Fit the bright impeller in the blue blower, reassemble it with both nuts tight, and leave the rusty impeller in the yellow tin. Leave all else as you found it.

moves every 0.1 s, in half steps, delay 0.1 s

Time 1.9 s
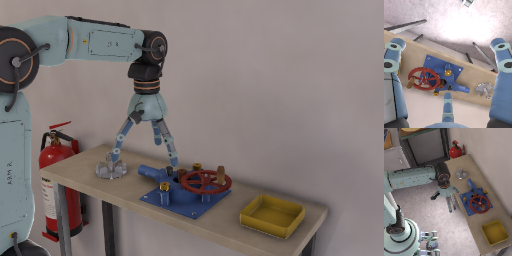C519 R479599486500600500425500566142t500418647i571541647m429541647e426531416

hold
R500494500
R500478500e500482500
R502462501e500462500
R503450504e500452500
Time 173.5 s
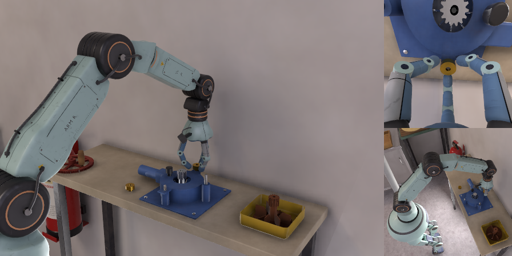C519 R510637553500600500434500575033t500475647i522512646m478512647e454542493

R500500500500392500500
R500500500500392500500
R500500500500392500500
R500500500500390500500t500505500i496498500m505498500
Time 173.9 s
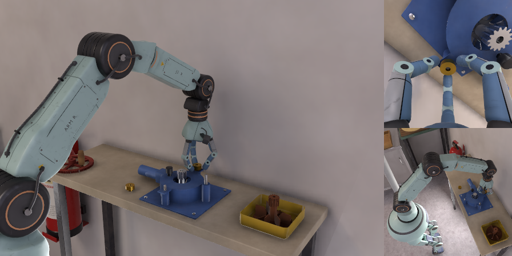C519 R510637553500600500400500505033t500475647i522512646m478512647e455542493

R500500500500392500500
R500500500500400500500t500505500i496498500m505497500
R500500500500438500500t500505500i496498500m505497500
R500500500500478500500t500501500i496497500m501500499
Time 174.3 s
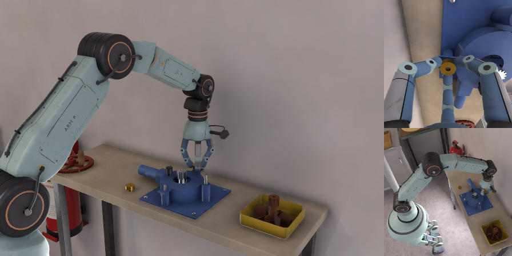C519 R510637553500600500419500441025t500480647i518511647m482510648e455542494

Rt500506497i494496497m509496496
Rt500512494i487492492m516492491
R500500500500508500500
R500498500500548500500
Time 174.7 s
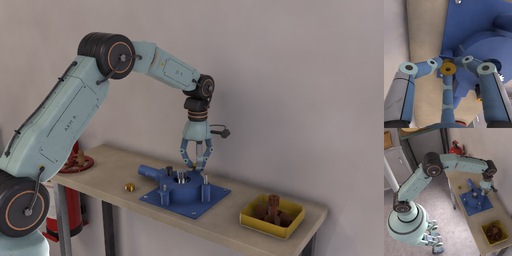C519 R510637553500600500419500442022t500481646i517510646m483509646e455542494

R500498500500590500500i488493494m514492493
R500498500500610500500i486493493m514491493
R500498500500610500500t500513494i484493491m515489491
R500498500500592500500t500514493i482492490m517488490
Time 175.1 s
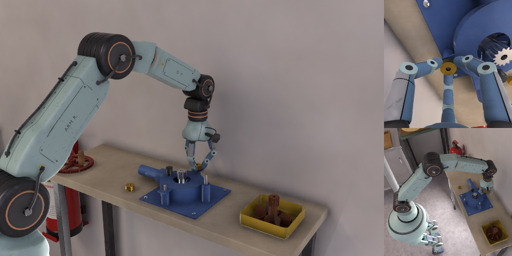C519 R510637553499600500401499511022t500481646i517509646m484510646e455542493

R500498500500570500500t500515493i481491490
R500498500500558500500t500512494i484493492m515489491
R500498500498556499500t500510496i486495494m512491494
R500498500498556499500
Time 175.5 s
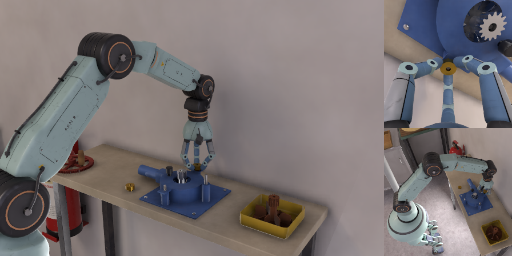C519 R510637553500600500417500556022t500482646i517509646m484510646e455542494

R500498500500556500500
R500498500500556500500
R500498500500558500500
R500498500500556500500
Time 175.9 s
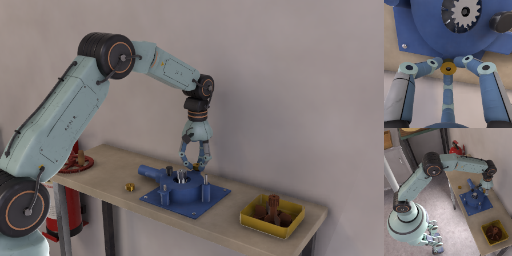C519 R510637553500600500448500585022t500481647i517509646m484510647e455542494

R500498500500556500500
R500498500500558500500m512490493
R500498500500556500500t500512494i483495492m512488492
R498498499500556500500t500513494i480496491m513485491
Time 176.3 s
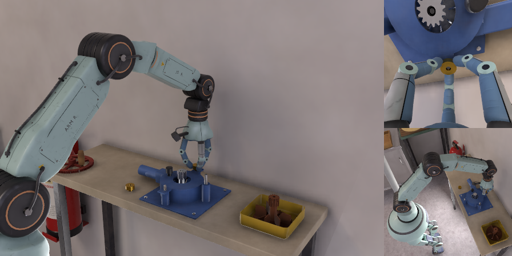C519 R510637553500600500488500599022t500481646i519506646m486512646e455542494

R497498501501554498500t500515493i477496489m513483490
R497498501500542500500i477497489m513482490
R500500500500500500500
R500500500i477498489m513481489
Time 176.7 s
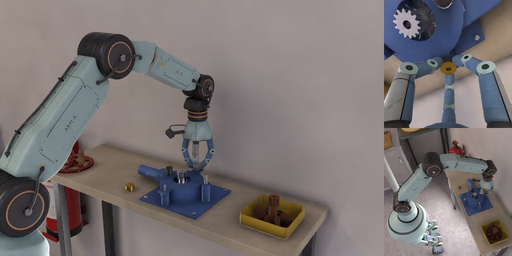C519 R510637553500600500511500599021t500482646i518507646m486511646e455542494

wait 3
Rt501514493i479496490m514483490
Rt500507497i490498496m507492496
R500498500t500499500i500501500m499500500
Rt500498500i502501500m498501500
Rt500496500i503502500m496501500
Rt500491500i507506500m491503500
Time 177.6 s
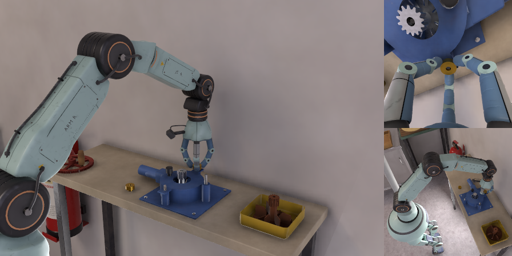C519 R510637553500600500508500600026t500479647i520508646m483513647e454542493

Ri506506500
Ri503504500m494502500
hold
Ri500501500
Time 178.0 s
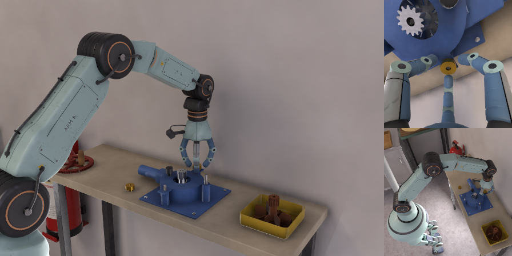C519 R510637553500600500508500600042t500471647i525514646m475515647e454542493

hold
R500490500
R498476499m500499500
R485458497500490500500
R464446493500474500500
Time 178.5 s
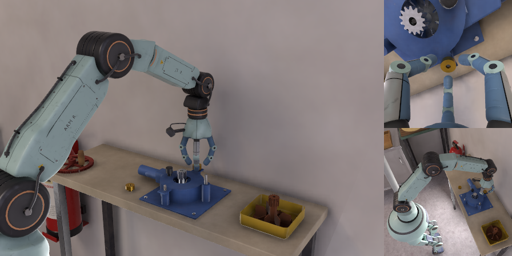C519 R509633553500600500507500600042t500471647i525514646m475515647e453540492

R432454486500452500500
R401472480500434500500
R383490477499422502500
R378500477499414502500
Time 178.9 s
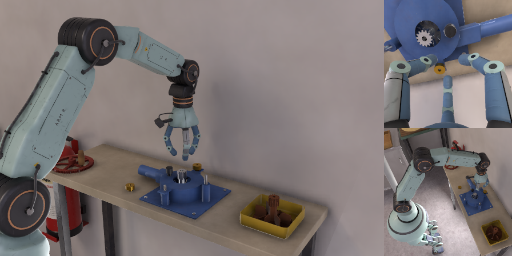C519 R492625550501600501468500595042t500471647i525514646m475514647e441529484

R386516480499416502500
R393536480499420502500
R410546481499434502500
R428546486499452502500
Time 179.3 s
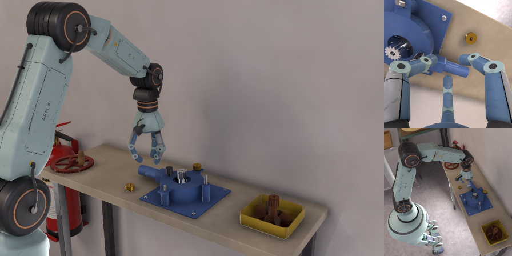C519 R468630546500600500419500559042t500471647i525514646m475514647e431524479

R449536490500470500500
R468522493500484500500
R485510497
hold
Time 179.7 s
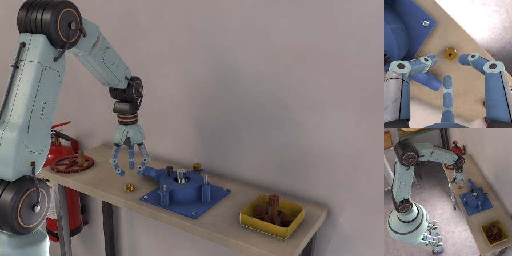C519 R458637544501600500409501541042t500471647i525514646m475514647e429523479

R500502500
hold
Rt500501500i499500500m501499500
R499508502t500503499i497499499m504498499
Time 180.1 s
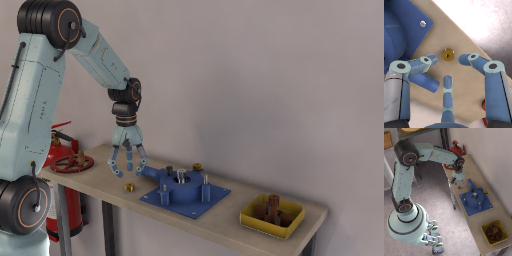C519 R458637544500600500409500541042t500471647i525514646m475514647e429523479

R501520503t500508497i491495497m510495496
R501536503t500503499i496498499m504498498
R499548502t500507498i491495497m509495497
R499544502t500497502i503502502m496503502
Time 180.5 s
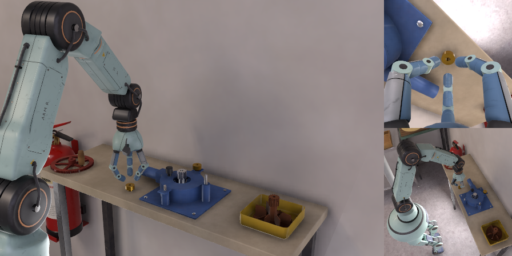C519 R458645544500600500409500542027t500477645i519511644m482510644e431526483

R500532500
R500518500
Rm497501501
R500500500
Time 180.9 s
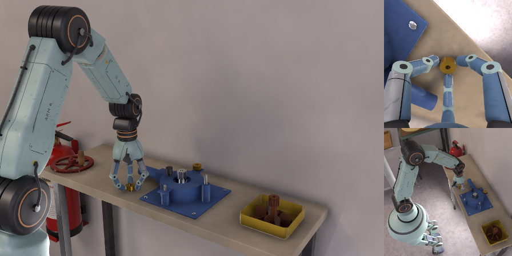C519 R458649544500600500409500542036t500474647i522513646m478513646e432527486

Rt500505500i496498500m503498500
hold
Rt500505500i496498500m504498500
Rt500505500i496497500m504498500
Rt500501500i500499500
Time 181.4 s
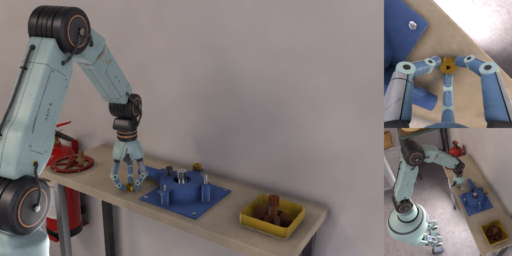C519 R458649544500600500409500542027t500479647i519511647m481511646e432527485

Rm504498501
Rt500499499m504498500
Rm502499500
Rt500508497i491495496m506496496
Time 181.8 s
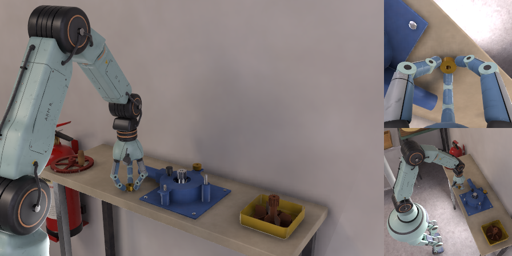C519 R458649544500600500409500542026t500478647i520511647m484509647e432527485

Rt500514495i484492493m512492493
Rt500517493i480489489m517490489
hold
Rt500510496i487491493m512494494
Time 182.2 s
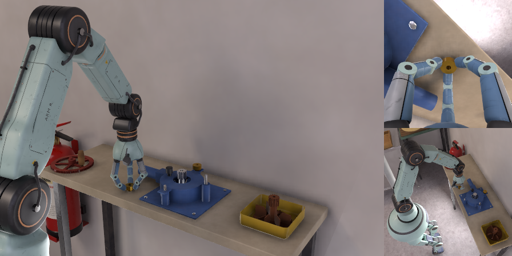C519 R458649544500600500409500542021t500481646i518511646m485508646e432527485

hold
Ri487490493
R500496500500498500500m511494494
R501486498500496500500
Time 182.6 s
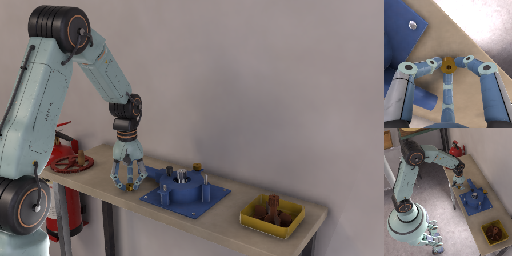C519 R458649544500600500409500541022t500481646i518511646m485508646e432527485

R507470493500490500500
R523452479500472500500
R540440464500450500500
R559442451500430500500t500512495i485490492m512494494
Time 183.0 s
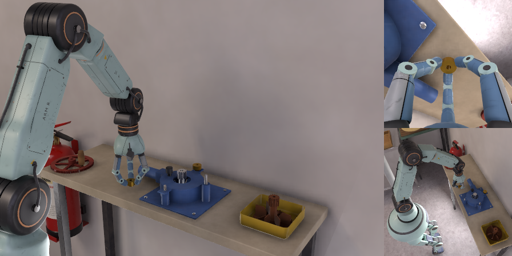C519 R461641541500600500404500527022t500480646i518510646m485508646e431523478

R570450441500418500500t500513494i483489491m514493493
R574464439498418499500t500515493i482488489m516492491
R570474441498426499500i481488489m516491491
R560486449498444499500
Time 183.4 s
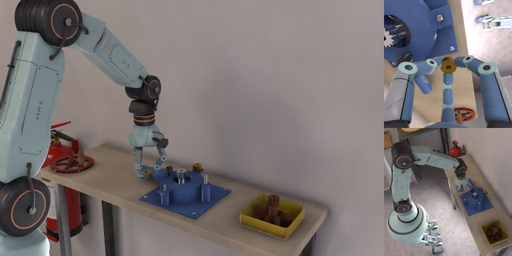C519 R476631528500600501405500469021t500481646i518510646m486508645e431520470

R548494460498462499500
R531498475498478499500
R517500485498488499500
R507500493
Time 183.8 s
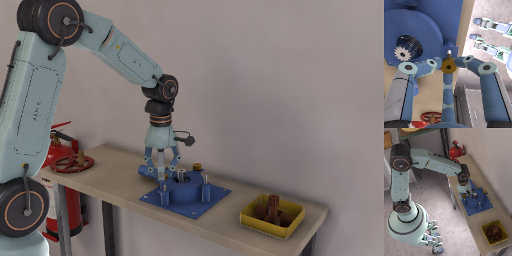C519 R485630521500600501416500446021t500481646i518510646m486508645e433520468

hold
R500500500
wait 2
R500504500
R502506501
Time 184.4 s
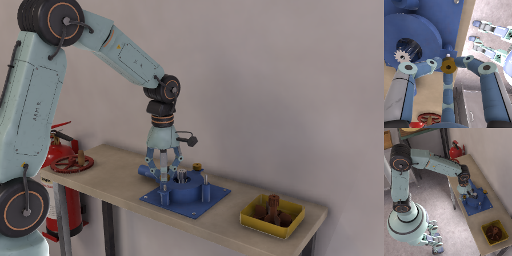C519 R486630520500600500416500445021t500481646i518510646m486508645e433520468

R502508501
R500508500
R498510499i481487489m516493492
R500510500
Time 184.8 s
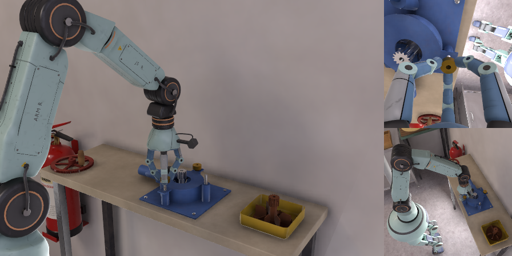C519 R486632520500600500416500445021t500481646i518510646m486508645e434521469

R500508500
R500508500
R500510500t501511495i487490493m510495495
R500510500t501511495
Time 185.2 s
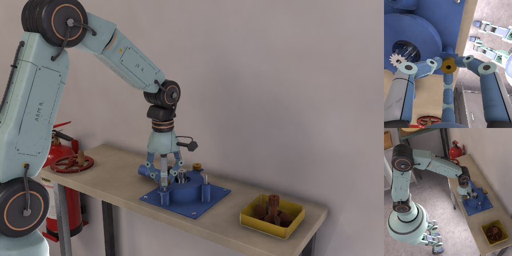C519 R486634520501600500416500445021t500481646i518510646m486509646e435521470

R500510500t501511495i486490492
R500508500t501511495
Rt501511495i485490492m511494494
Rt501513494i483488491m513493493
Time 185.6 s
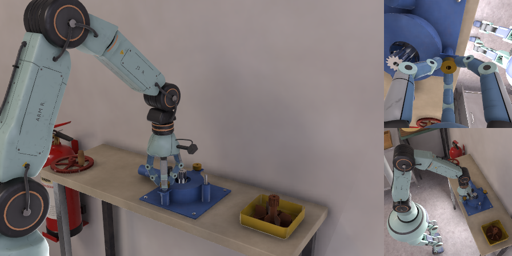C519 R486636520501600500416501445022t500481646i518510646m486509646e435522470

Rt501514494i482488490m515492492
Rt501515493i481487489m516491491
R501504498500510500500t501515493
R502502497500552500500t501515493
R502500494500594500500
R501500496500614500500
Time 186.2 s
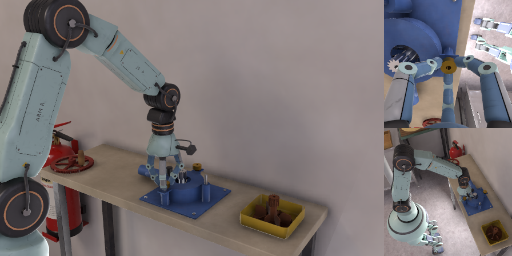C519 R486636520501600500405501469021t500481646i518510646m486509646e435522470

R501502496502616501500
R499502494502618501500
R499500494499620502500
R498502496499618502500
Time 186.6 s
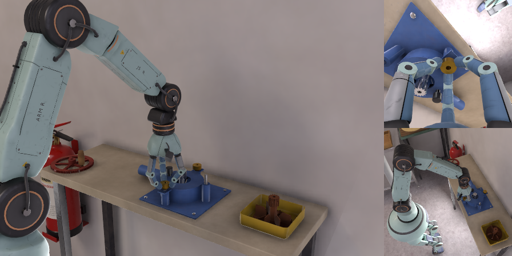C519 R486636520500600501414500552021t500481646i517510646m485509646e435522470

R498502496500616500500
R496500495500618500500
R495502497500618500500
R497502498500618500500
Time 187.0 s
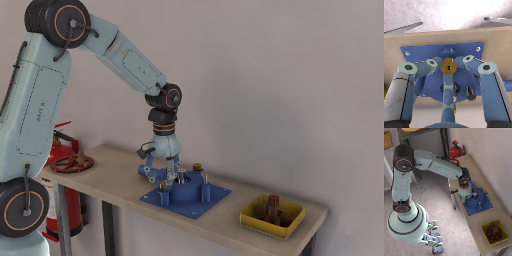C519 R487636520500600500485500599021t500481646i517510646m485510646e435522470

R496500499500616500500
R496502499500616500500
R496502499502616501500
R496500499502618501500
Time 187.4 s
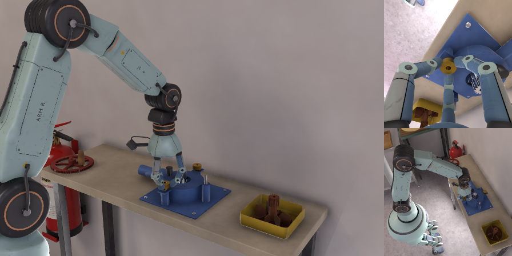C519 R487636519501600500565500576021t500481646i518509646m486510646e435522470

R497502501500618500500t501515493i481489489m516489490
R496502502500616500500
R496500502500616500500
R499502502500616500500
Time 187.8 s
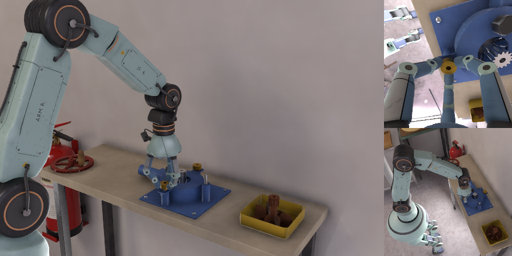C519 R486636519500600500600500499021t500481646i518510646m486510646e435522470

R499502502501620498500
R499500502501618498500
R501500503500618500500t501514493i481489489m516488490
R502502501500614500500
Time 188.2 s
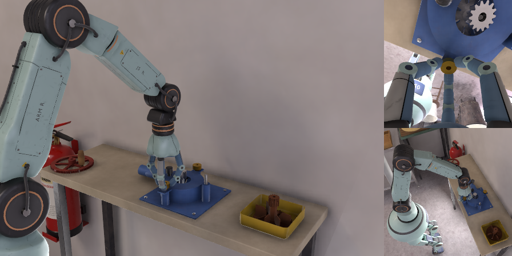C519 R486636519500600500563500422021t500481646i518510646m486510646e435522470

R502502501501614498500
R500500500501612498500
R500502500500600500500t501511496i487492494m511492494
R503502499500562500500t500503499i496498499m503498499
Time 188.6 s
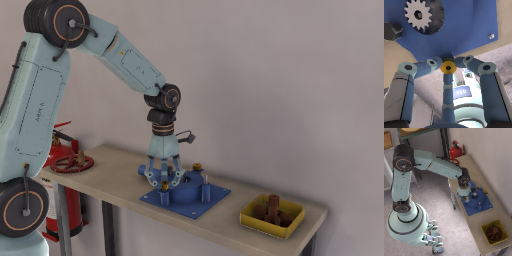C519 R486636520500600500484500401021t500481646i517510646m485509646e435522470

R503500499500526500500t500499500i501501500m499501500
R501502498t500497500i503502500m498502500
Rt500497500i503502500m497502500
R500502500500500500500
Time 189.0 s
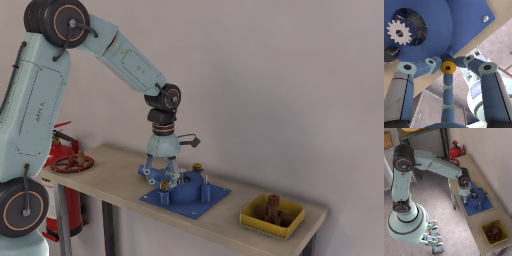C519 R486636519500600500465500406027t500478647i519511646m483510646e435522470

R500500500i501500500
R500500500500490500500t500499500m498501500
R500500500500448500500m498501500
R500500500500406500500t500499500i501500500m498501500
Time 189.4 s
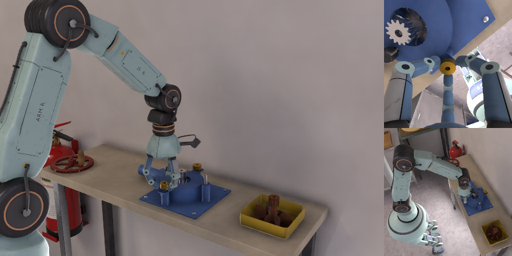C519 R486636519500600500472500404031t500476647i521512646m480512646e436522470

R500500500500386500500
R500500500500384500500
R500500500500384500500
R500500500500382500500
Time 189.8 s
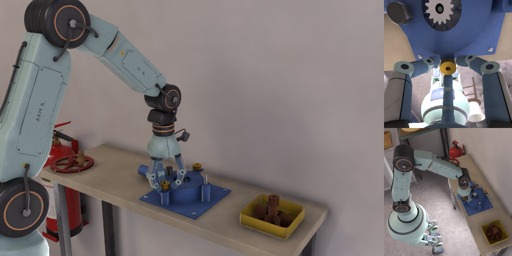C519 R486636519500600500553500415033t500475647i522512646m479513646e435522470

R500500500500384500500
R500500500500384500500
R500500500499386502500
R500500500499384502500
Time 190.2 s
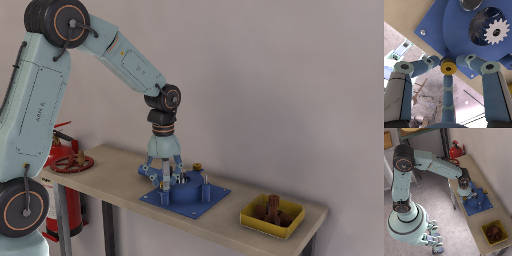C519 R486636519500600500599500486033t500475647i522512646m479513646e436522470

R500500500500384500500
R500500500500384500500
R500500500500384500500
R500500500500384500500
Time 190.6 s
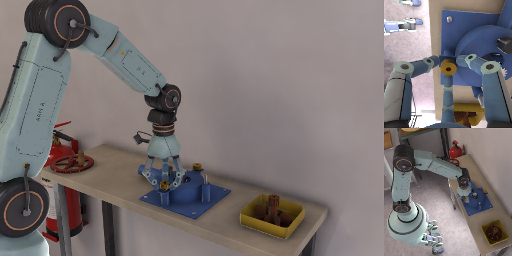C519 R486636519500600500575500566033t500475647i522512646m479513646e436522470

R500500500500384500500
R500500500500384500500
R500500500500386500500
R500500500500384500500
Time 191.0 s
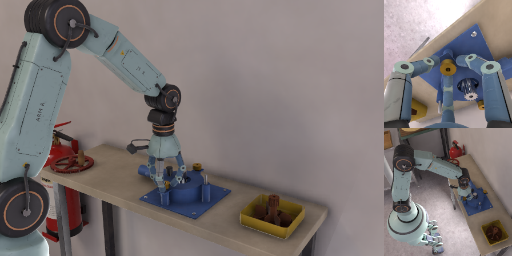C519 R486636519500600500498500600033t500475647i522512646m479513646e435522470

R500500500498384499500
R500500500498384499500
R500500500500384500500
R500500500499382502500
